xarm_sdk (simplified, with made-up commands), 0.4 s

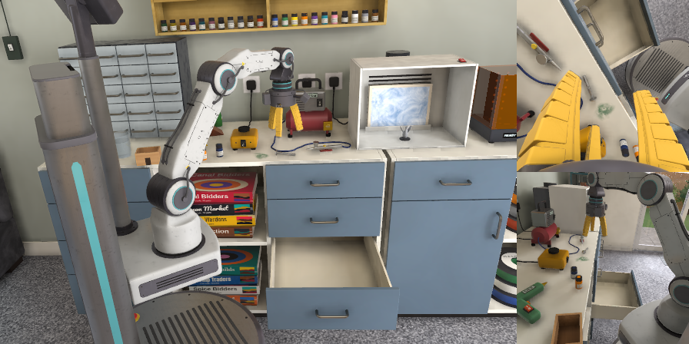R 503 134 545, 1 0 -100, -73 -68 0, 84. Camera -202 -1026 987, 42 82 -40, 88 -48 -5
arm.set_servo_cartesian([503.2, 134.4, 545.4, -179.8, -0.2, -47.0])
arm.set_gripper_position(712)

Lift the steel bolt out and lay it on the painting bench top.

arm.set_servo_cartesian([489.7, 114.1, 567.6, -180.0, -0.1, -47.0])
arm.set_gripper_position(847)
